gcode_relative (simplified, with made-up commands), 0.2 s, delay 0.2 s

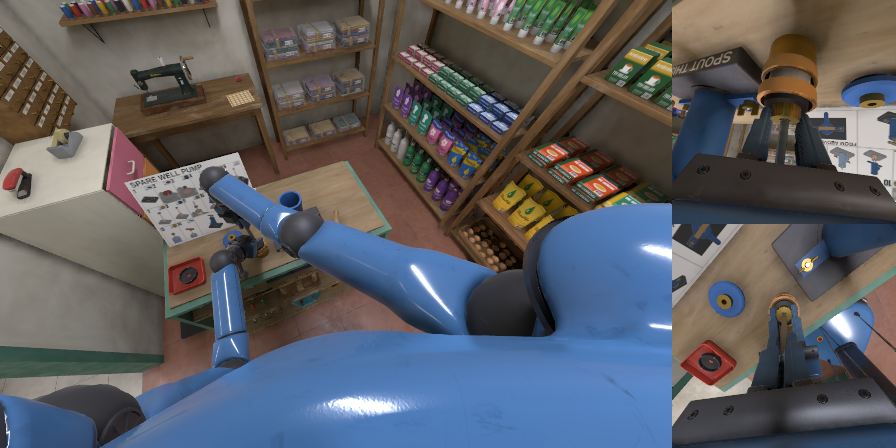R 577 194 233, 0 0 -100, -33 -95 0, 9. L 578 194 109, 66 -25 -71, 36 93 0, 30. Base. Camera 94 -18 902, 52 -13 -85, -24 -97 0

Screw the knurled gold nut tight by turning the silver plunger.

T1 G91 G1 X0.0 Y-0.3 Z-0.1 A-0.1 B0.1 C-0.2 S4.9
T2 G91 G1 X0.2 Y-0.1 Z1.0 A0.1 B-0.3 C-7.0 S0.2
